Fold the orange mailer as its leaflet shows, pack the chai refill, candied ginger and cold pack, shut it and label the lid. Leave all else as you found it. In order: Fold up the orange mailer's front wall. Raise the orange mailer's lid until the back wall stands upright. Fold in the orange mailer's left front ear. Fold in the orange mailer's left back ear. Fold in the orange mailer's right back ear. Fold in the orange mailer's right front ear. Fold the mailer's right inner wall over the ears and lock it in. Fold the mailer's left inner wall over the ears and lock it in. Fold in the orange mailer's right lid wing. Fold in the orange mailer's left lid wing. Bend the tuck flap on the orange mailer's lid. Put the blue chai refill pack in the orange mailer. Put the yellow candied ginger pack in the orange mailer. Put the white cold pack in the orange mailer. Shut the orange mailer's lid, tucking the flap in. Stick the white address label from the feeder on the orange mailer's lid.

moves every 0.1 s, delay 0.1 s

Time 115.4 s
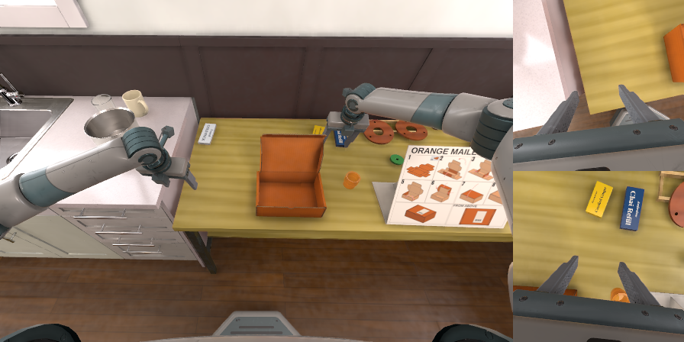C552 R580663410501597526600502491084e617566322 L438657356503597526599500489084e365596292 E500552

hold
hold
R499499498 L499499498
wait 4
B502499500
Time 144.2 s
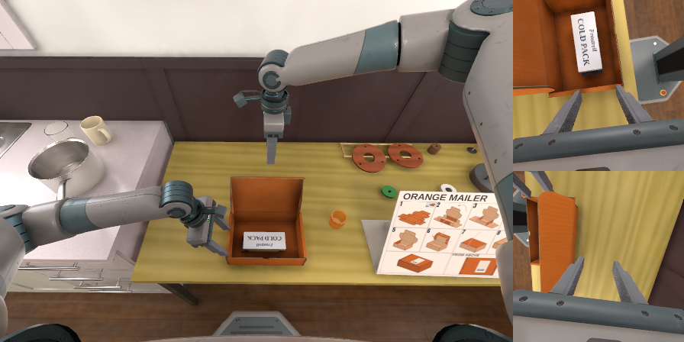C552 R512630367500600500502500600060e585534336 L476676315532595500499500400072e374608293 E500552

hold
R499496480
R499492460
R499492443e511486495
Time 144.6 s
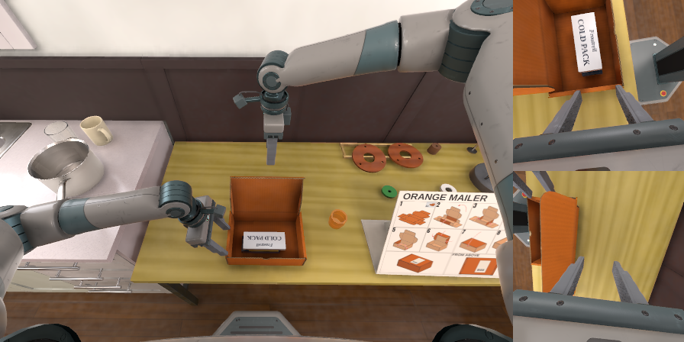C552 R512630365500600500502500600060e586533336 L476676315533595499499500400072e373607292 E500552

R500494437e510486495
R500500435e505491497
R500506436e502497499
R500513437e498503501
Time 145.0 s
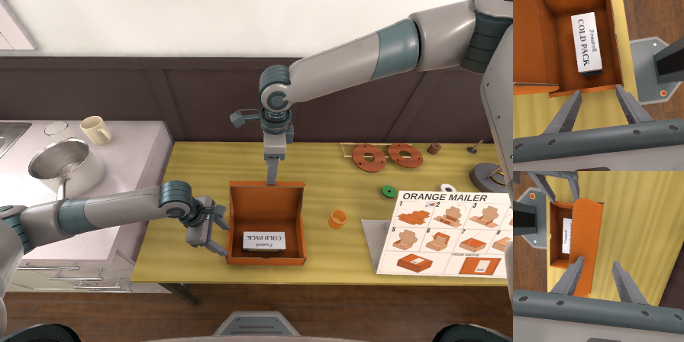C552 R512629345500600501502499600060e589529335 L476676315533595499499500400072e373607292 E500552

R499520439e494510504
R499528443e491517506
R500535448e486525507
R500543454501500500500
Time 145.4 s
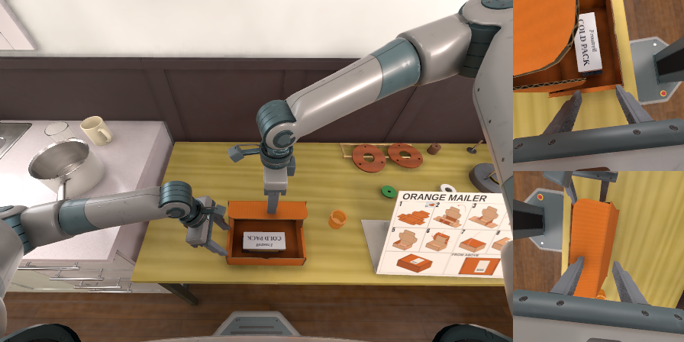C552 R511636326500600501502499600060e587531336 L476676315533595499499500400072e373608292 E500552

R500548461503500500500
R500552472509500500500
R500554483513499500500
R500548493516500500500
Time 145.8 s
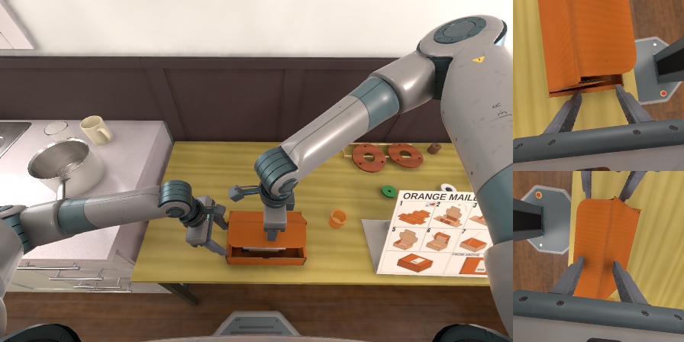C552 R511651315500600506502494600060e582542338 L476675315533595499499500400072e373607293 E500552

R501539500517500500500
R501529502518500500500
R500522500518500500500
R500518497516500500500
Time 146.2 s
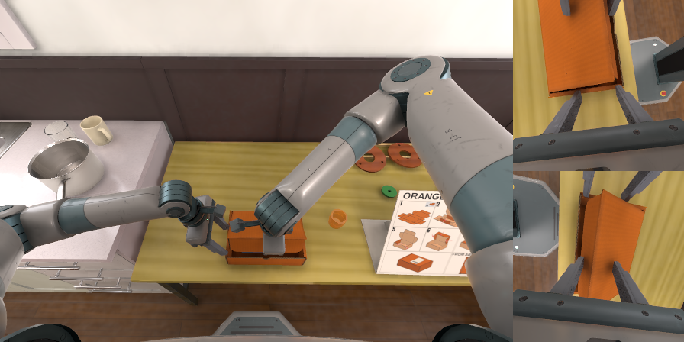C552 R511663314500598522502478598061e574558339 L476675316533595499499500400072e373607293 E500552

R500516496513500500503e483535496
R500513494e490528496
R500510492502500499505e497519497
R500509489494500499500e505508498
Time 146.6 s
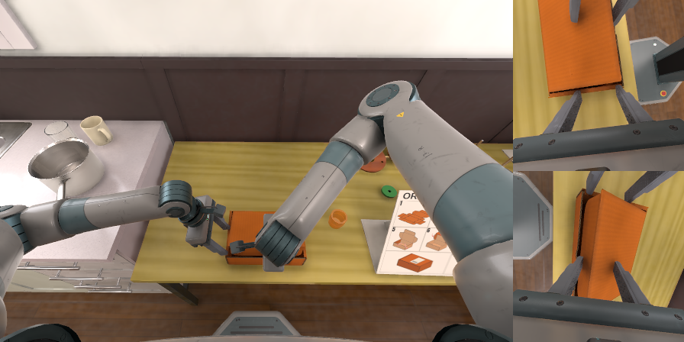C552 R511669312500593536502464593069e568569338 L476676316533595499499500400072e373607293 E500552

R501509488488500499500e512499499
R501512487485500500500e515497499
R501514490486500501500e515497499
R500516494489500501500e512502498
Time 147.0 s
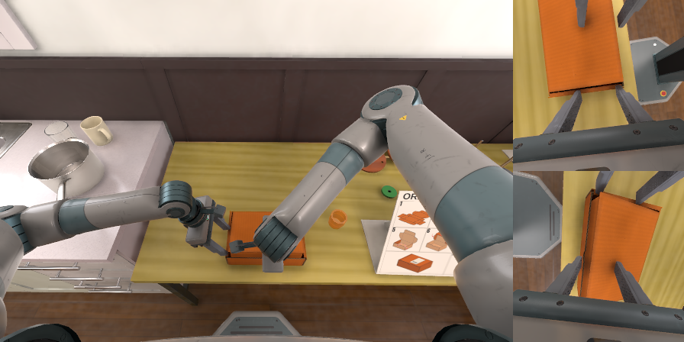C552 R511672308501597526502474597069e570571338 L476676315533594499499500400072e373607292 E500552

R500517497
R500513498496500500500
hold
hold
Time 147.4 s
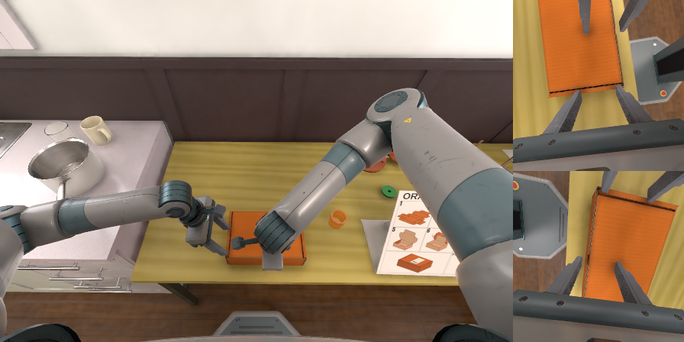C552 R511677307500598518502482598068e573572337 L476676315533595499499500400072e373607293 E500552

hold
R502487498 L495492499
R502473497499500500485 L492478498
R503461496 L489464497
R503459495500500500500 L490458497
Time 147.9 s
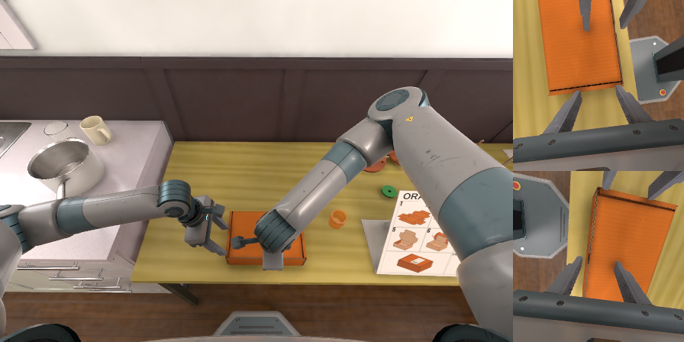C552 R511674307500598517502483598055e574570337 L475674315532595499499500400072e372606292 E500552

R503470495 L493468497
hold
hold
R501499499500500500486
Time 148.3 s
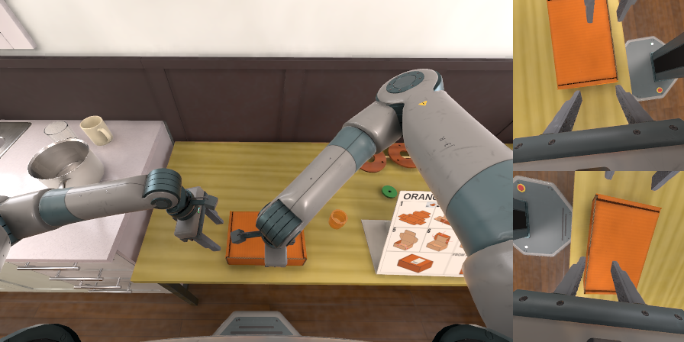C552 R512664306500598517502483598053e575563338 L472663315531595500499500400072e370601294 E500552

R501500499
hold
hold
hold
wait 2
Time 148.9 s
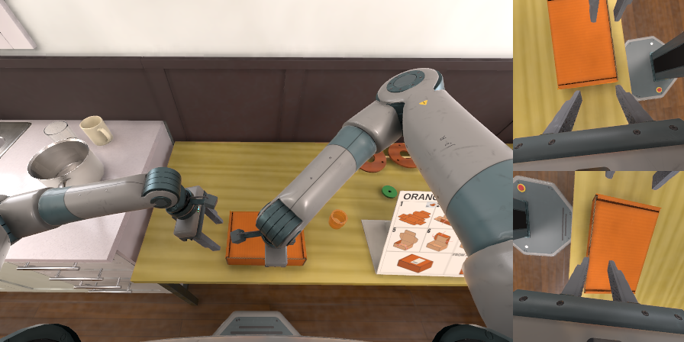C552 R512664305500598517502483598039e575563338 L472663315531595500499500400072e370601294 E500552

hold
hold
R501500499 L502499499
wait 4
B495496500
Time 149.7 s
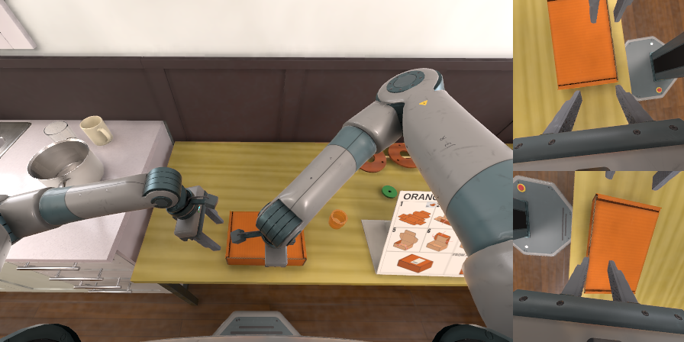C552 R512664305500598517502483598039e575563338 L473663315531595500499500400072e370601294 E500552

B487489500
B478481499
B469473499
B461467499
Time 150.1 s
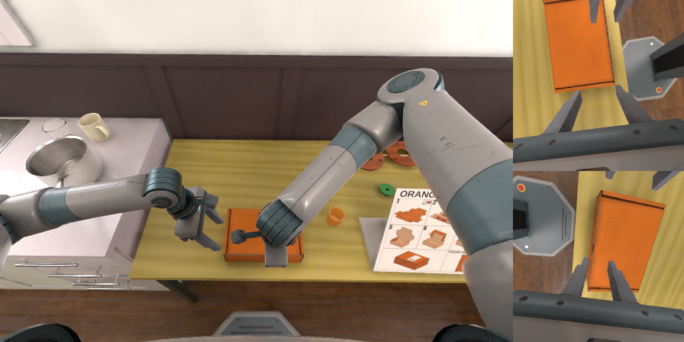C552 R513664304501599517502483599039e577563336 L474663314531595499499500400072e372601292 E500552

B455462499
B452459499
B449456499
B448455499
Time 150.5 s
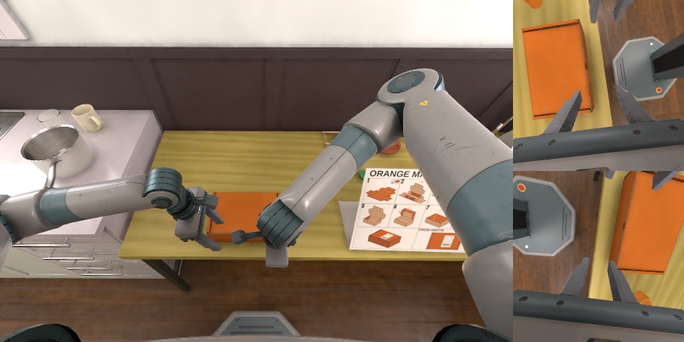C552 R512664305500598517502483598039e575563338 L473663314531595500499500400072e370601294 E500552

B449456498
B452459498
B457463498
B463468499
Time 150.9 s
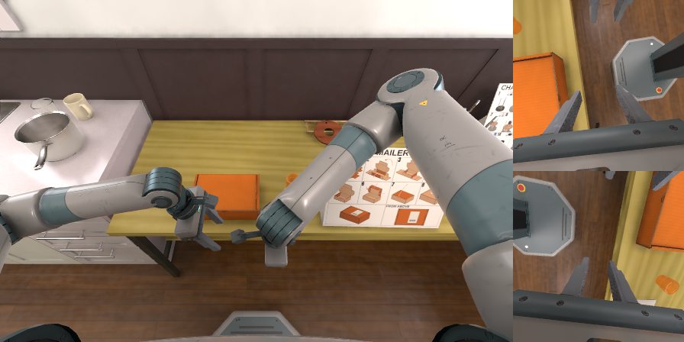C552 R512664306500598517502483598039e577563336 L473663315531595500499500400072e372601292 E500552

R499500501 B470475499
B478482500
B488490500
hold
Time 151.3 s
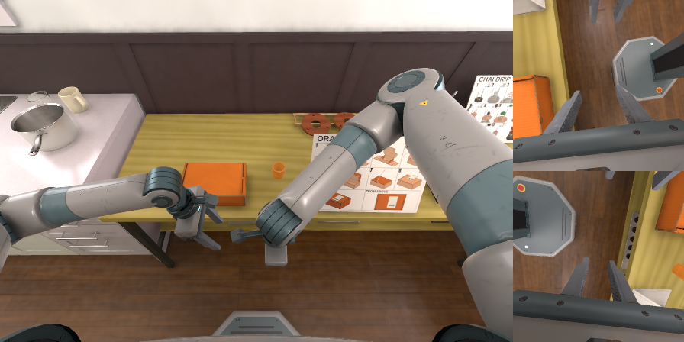C552 R512664306500598517502483598039e574563339 L472663315531595500499500400072e369601295 E500552

hold
hold
hold
hold
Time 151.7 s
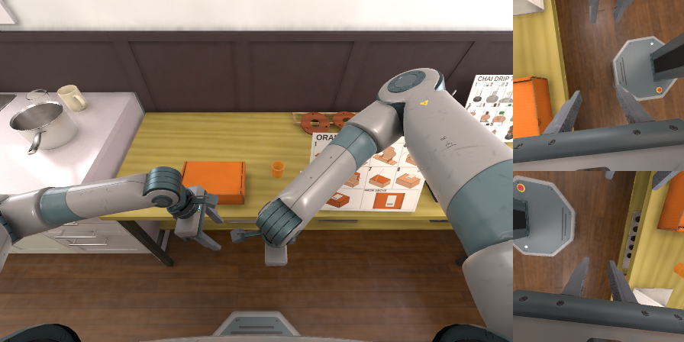C552 R512664306501599517502483599039e576563337 L473663315531595500499500400072e370601294 E500552

hold
hold
hold
hold
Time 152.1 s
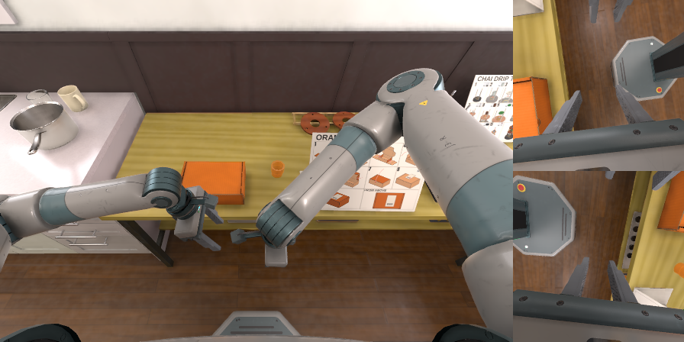C552 R512664306500598517502483598039e575563338 L473663315531595500499500400072e370601294 E500552

R520504509502500500500
R540507519503500500500
R558511527505500500500e575503483
R565512529505500500500e588513472
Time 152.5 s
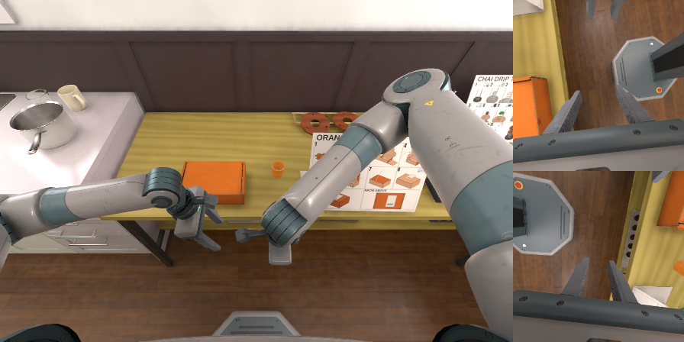C552 R515664307501598518502482598039e581563337 L473663315531595500499500400072e370601294 E500552

R566512528505500500500e593518463
R566510527506500500500e591518455
R566508526506500500500e588514448
R567507524507500500500e581509444
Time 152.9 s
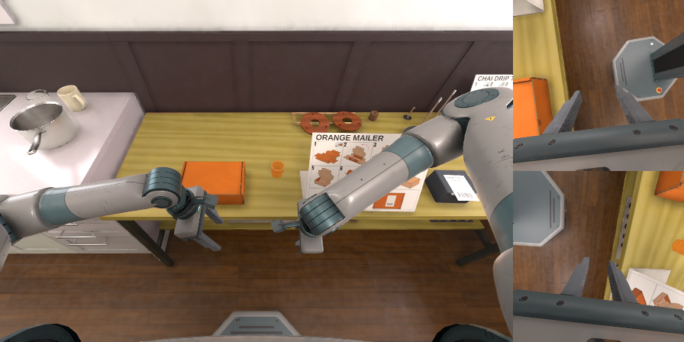C552 R537669318500597524502476597039e608567327 L472663315531595500499500400072e369601294 E500552

R569506521507500499500e574503442
R570504519507501499500e570501437
R570502517507501500500
R570501516508501500500
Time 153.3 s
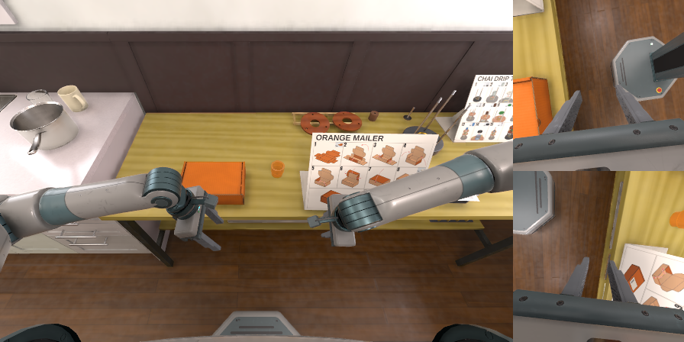C552 R556671324500596530502470596039e634569308 L472663315531595500499500400072e369601294 E500552

R570500514508500500500e550490434
R570499511509500499500e546490432
R571497510509500499500e541488431
R571495508510500499500
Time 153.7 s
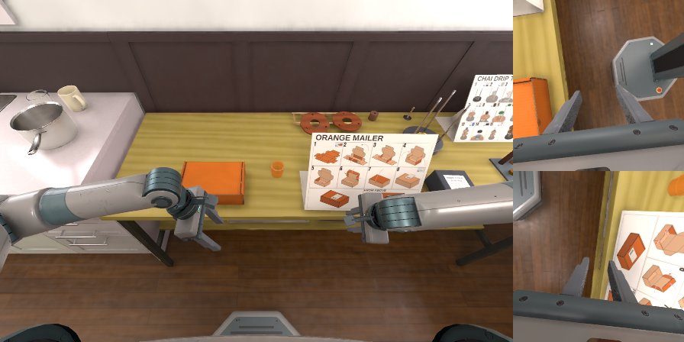C552 R581672330501592538502462592039e652566286 L472663315531595500499500400072e369601294 E500552

R571493507511500500500
R571493506513500500500
R571492505514501500500
R571492505515501499500
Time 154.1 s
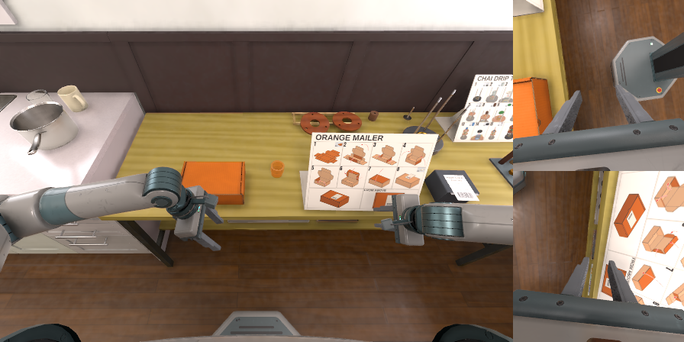C552 R605670333501587549502451587039e662562264 L472663315531595500499500400072e369601294 E500552

R570491506515501499500
R570492506514500499500
R570492506513500499500
R571492507512500499500
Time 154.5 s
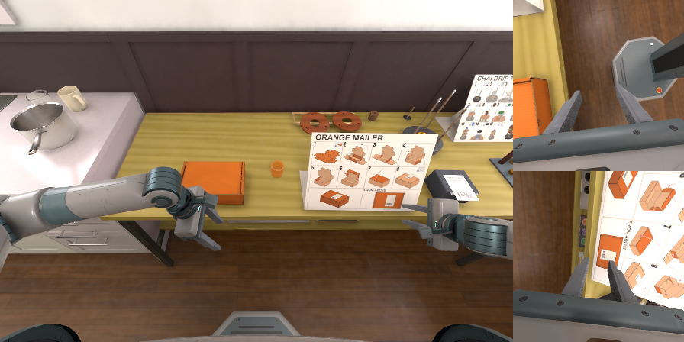C552 R628668336502578562503438578039e667558246 L472663315531595500499500400072e369601294 E500552

R571493506510500499500
R569493505509500500500
R562493504507501500500
R553494502505501500500
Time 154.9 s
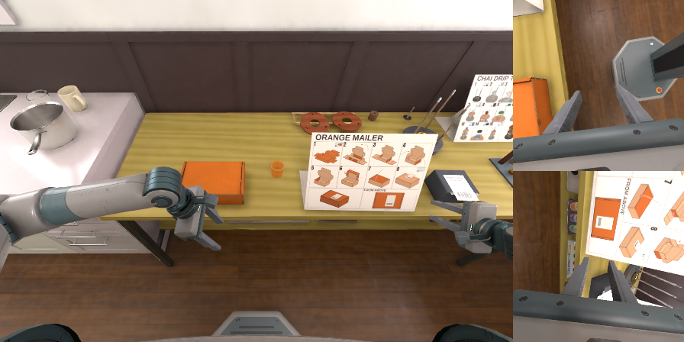C552 R648666338502571570502430571039e667555237 L472663315531595500499500400072e369601294 E500552

R546495501504501499500
R542495501504500499500
R539495501
R537495500503500500500
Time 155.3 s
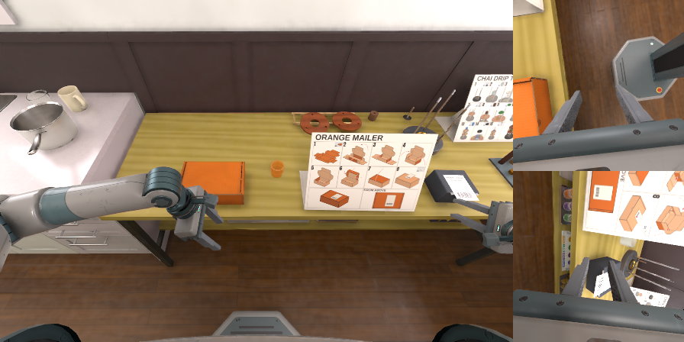C552 R667665339503566575502425566039e667554234 L472663315531595500499500400072e369601294 E500552

R537495500503500500500
R539495500503500500500
R540495501503500500500
R541495501503501500500
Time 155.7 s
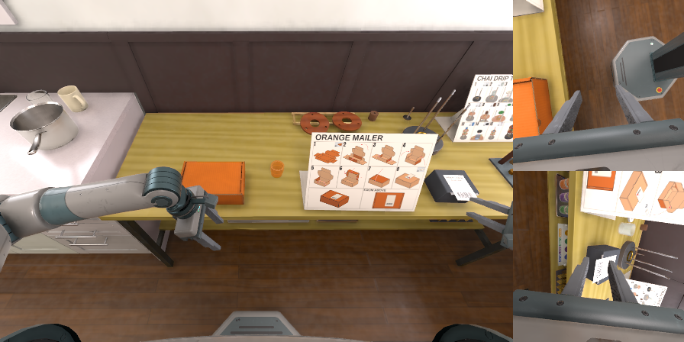C552 R680663340502564577502423564039e667554235 L472663315531595500499500400072e369601294 E500552

R532496500
R520497499
hold
R501497499
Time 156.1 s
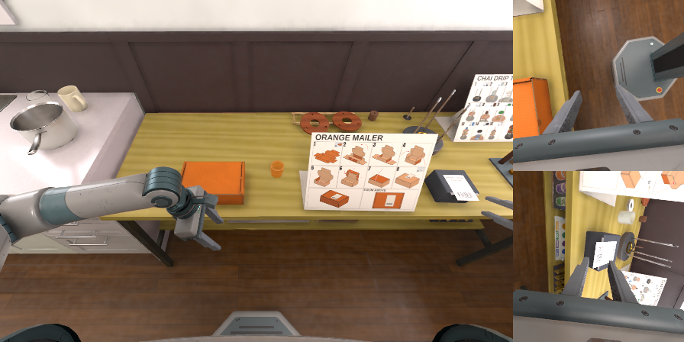C552 R691663340503562579503421562039e667555237 L472663315531595500499500400072e369601294 E500552

hold
hold
hold
hold
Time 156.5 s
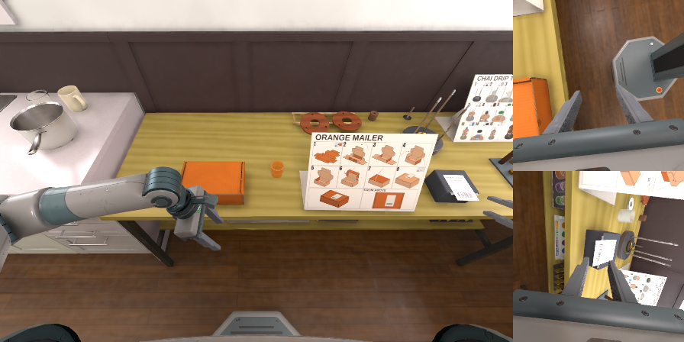C552 R692662340503562579503421562039e667555237 L472663315531595500499500400072e369601294 E500552

R498498499
hold
hold
R498498499
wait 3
R498504501507499500500
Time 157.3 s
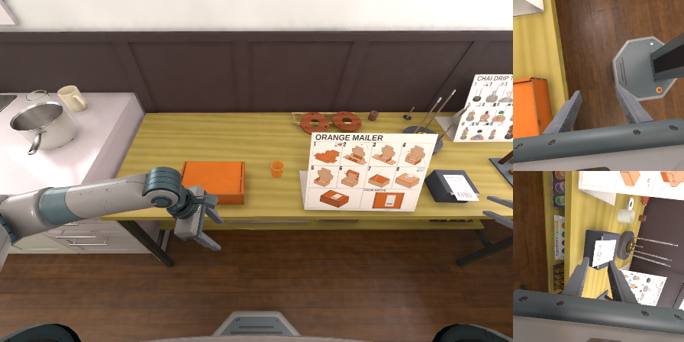C552 R692662340503562579503421562039e667555237 L472663315531595500499500400072e369601294 E500552

R498510504514499499497
R500516506521500499500
R502517507524501498496
R503517507525501498500
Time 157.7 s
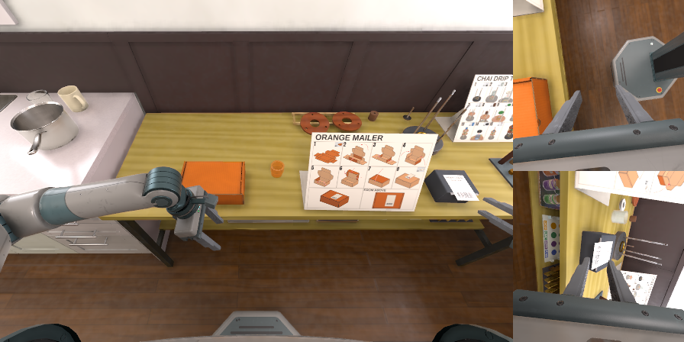C552 R691666342502549587502413549032e667559242 L472663315531595500499500400072e369601295 E500552

R502516508525501498496
R500515514521501499500
R499514521515501499500
R499512529510501499500
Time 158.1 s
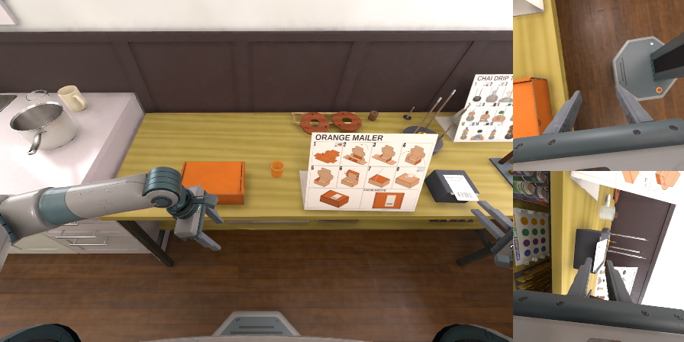C552 R692671344503528596501404528029e662576255 L472663315531595500499500400072e369601294 E500552

R500510534507500499497
R500507527
R499503517503501500474
hold
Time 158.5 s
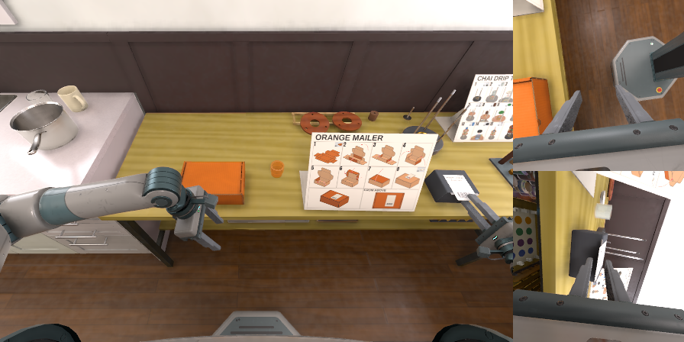C552 R692676355503518598500402518011e655589263 L472663315531595500499500400072e369601294 E500552

R499499501500501500500
hold
hold
hold
R499487501
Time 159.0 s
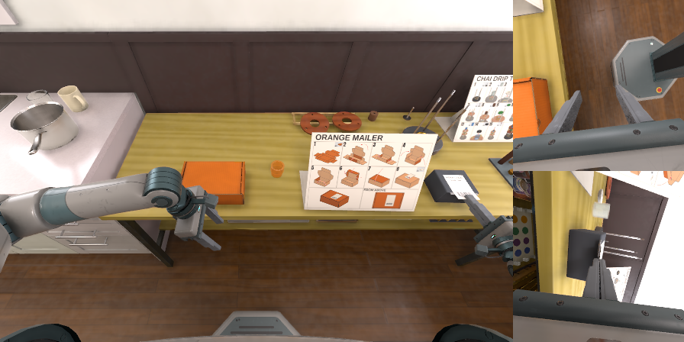C552 R693675356504516599500401516000e654591265 L472663315531595500499500400072e369601295 E500552

R499471501
R497453498
R492444491
R477446482
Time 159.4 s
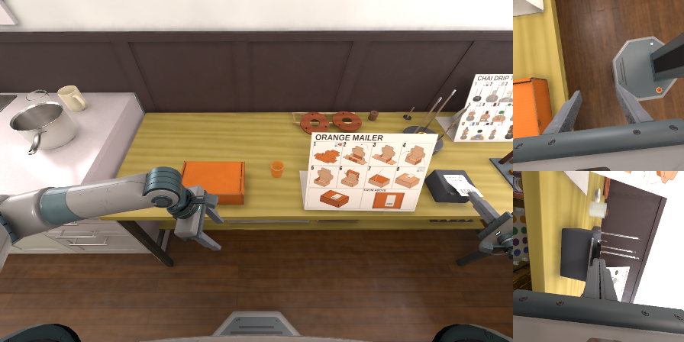C552 R692669356504517598501402517000e658582261 L472663315531595500499500400072e369601294 E500552

R461452476
R447460474
R440465474
R436468476
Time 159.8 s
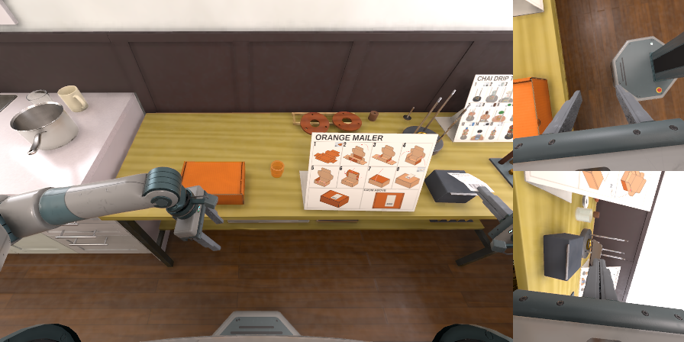C552 R683653350505518598501402518000e665565248 L472663315531595500499500400072e369601294 E500552

R435471476
R433473476
R432476477
R431480479501498500500
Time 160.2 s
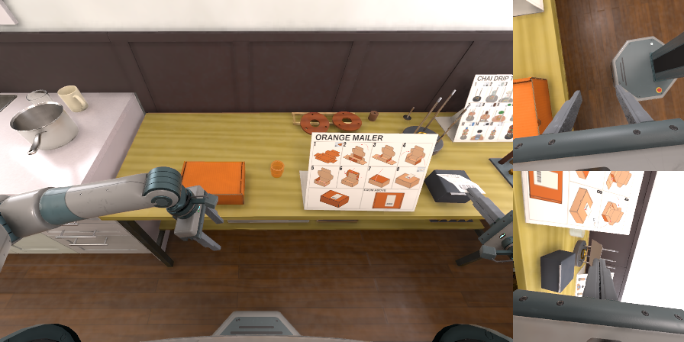C552 R663644342505518598501402518000e667557237 L472663315531595500499500400072e369601294 E500552

R430484482
R429490484
R428495486
R427500489
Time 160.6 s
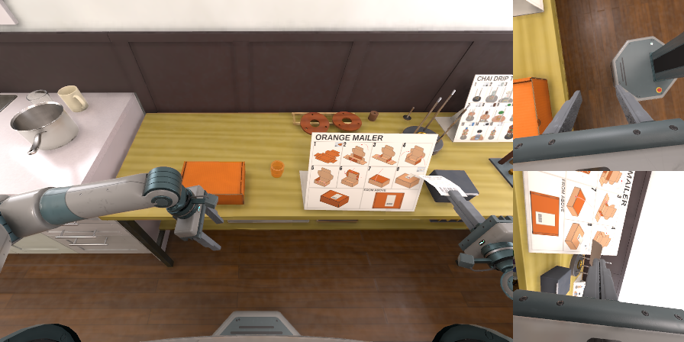C552 R641639337504518598500402518000e668555235 L472663315531595500499500400072e369601295 E500552

R427503491e495529534
R427506493e491536543
R428508495500499500500e487540549
R428511497e482546552
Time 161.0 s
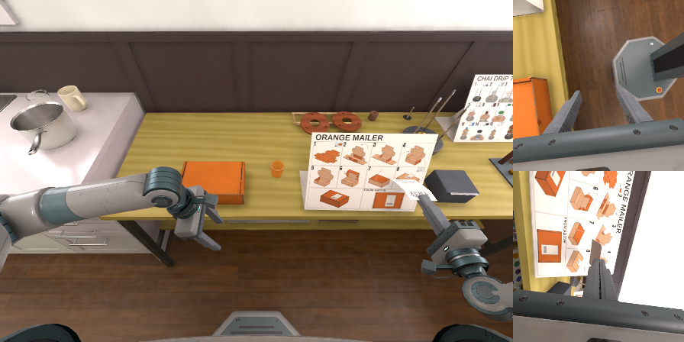C552 R618640334504517598500402517000e666564244 L472663315531595500499500400072e369601295 E500552

R428512498500499500500e476551553
R428512500e470555553
R428511501e465556552 L499499502
R428510503e460556550 L497497519500500502500
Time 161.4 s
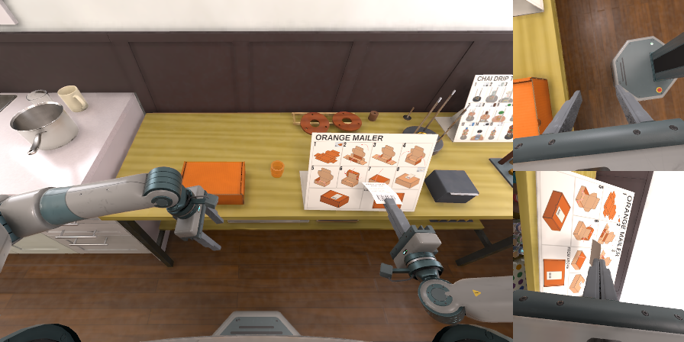C552 R595644333503518598500402518000e659580261 L472663315531595500499500400072e369601294 E500552

R428508504e455555547 L494494540500500505500
R427506505500499500500e452556537 L492492557500500507500
R428504506e450556529 L492491564500500508500
R428502508e448553525 L491490565500500508500
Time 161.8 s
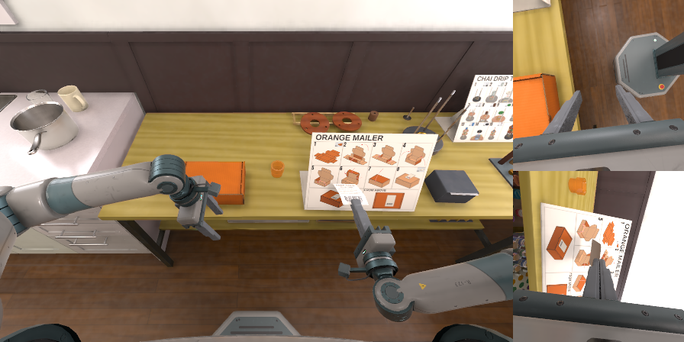C552 R572647335502517598500402517000e646598276 L471662325527596500499500400072e372598300 E500552

R429499509e446552519 L492490564501500508500
R429497511e444551512 L491490564501500508500
R429497513e442548509 L491491564501500508500
R430497516e441545506 L491490565501500508500
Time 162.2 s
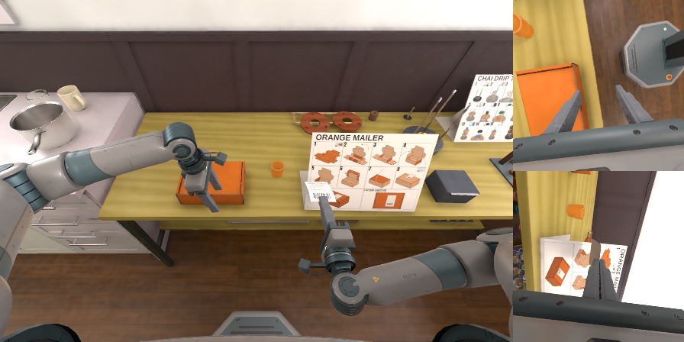C552 R549647338502518598500402518000e629615283 L469659346518598499499499400072e380593309 E500552

R430499518e439540506 L491490565501500508500
R431501520e437533511 L491490565501500508500
R432502521e436525517 L491490565501500508500
R433505523e436517520 L492490565501500508500
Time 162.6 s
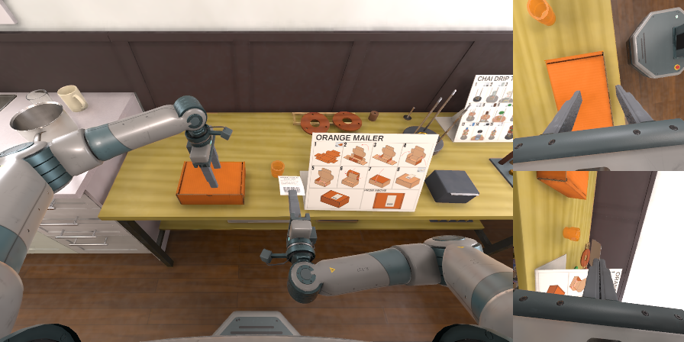C552 R529647343502518598500402518000e609630285 L466657365511599499499499400072e390588319 E500552

R434507524e436512520 L492490562501500508460
R434510526e437509518 L495492544501500506460
R435512526e438507516 L497495524501500504460
R435513526e438504514 L499498507501500502468
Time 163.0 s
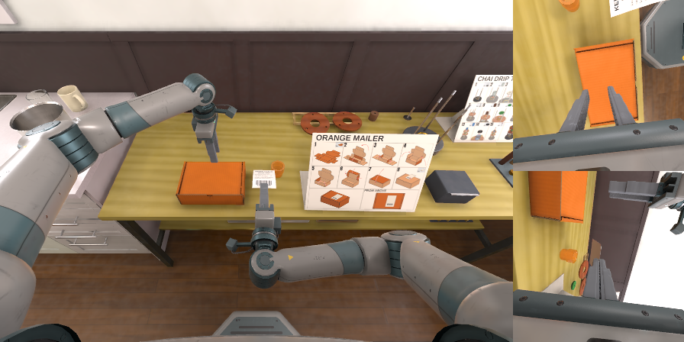C552 R505650352502517598500402517000e587635291 L463654387502600499499499400032e403582327 E500552

R436514526e439501512
R436516527e439498510
R437517529e438496508
R438518529e437494506
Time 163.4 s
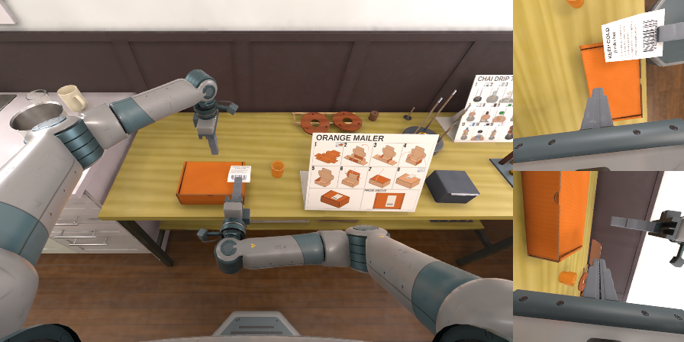C552 R484654361502517599500401517000e567636295 L463653390500600499498499400000e405581328 E500552

R442517528e440492504
R458512519
hold
hold
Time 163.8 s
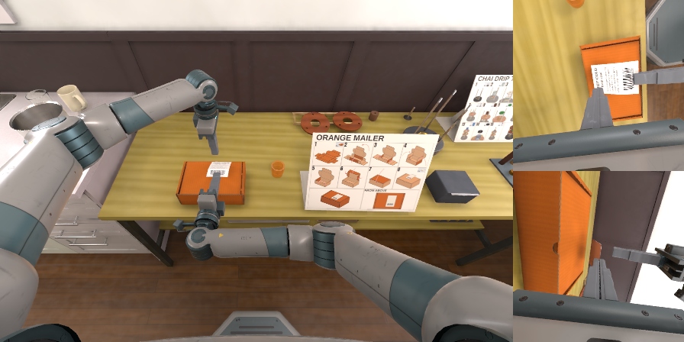C552 R466659369503517599500401517000e546634296 L463653389500600499499499400000e405581328 E500552

R501500500
hold
R501499500500499500500
hold
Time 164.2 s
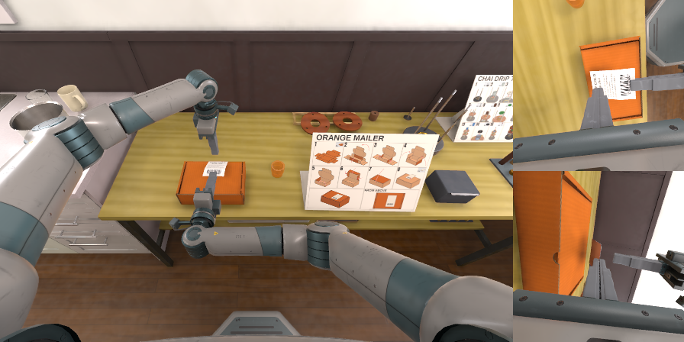C552 R463660371502518598500402518000e545634296 L463653389500600500499500400000e405581328 E500552

hold
hold
hold
R503499499
hold
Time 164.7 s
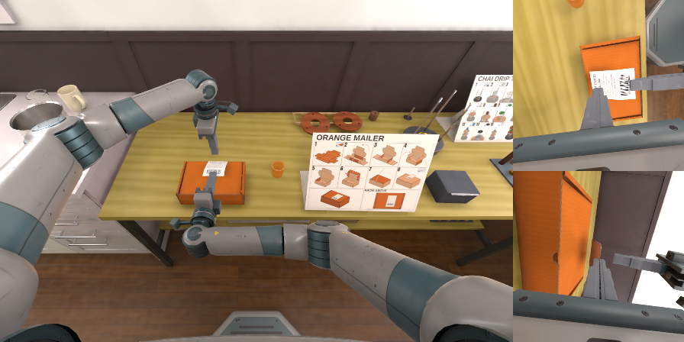C552 R463660371501518598500402518000e545634296 L463653389500600499499499400000e405581328 E500552

R503500499
hold
hold
hold
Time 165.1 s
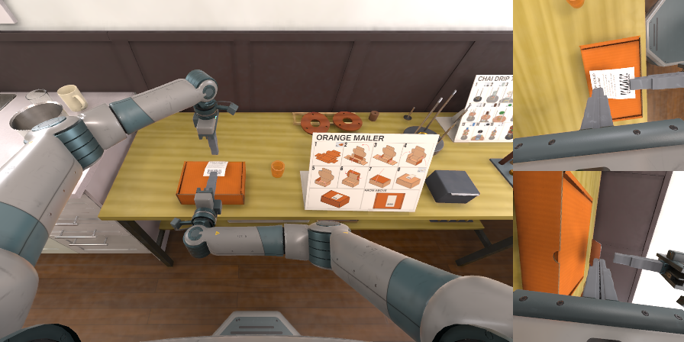C552 R463661371501518598500402518000e546634296 L463653389500600499499499400000e405581328 E500552

R501507495 L502520494
R502516491 L502540491
R502526488 L502555490
R502529488 L502553493
